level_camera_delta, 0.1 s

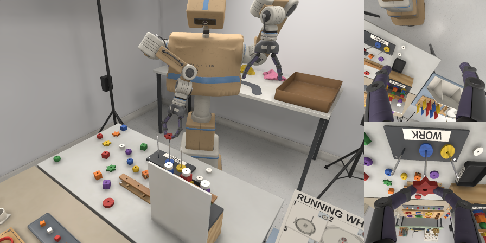R -52 641 1009, -27 90 -35, 80 0 -60, 29, tips 0 -24 145, 0 22 146. L 338 346 1003, 0 100 -3, 99 0 -11, 126, tips 0 75 146, 0 -74 147. Base. Camera 1630, 1 49 87, 100 -1 0

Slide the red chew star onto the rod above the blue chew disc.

R501524500500500499486t500513496i500482493 L500500500 B500500500
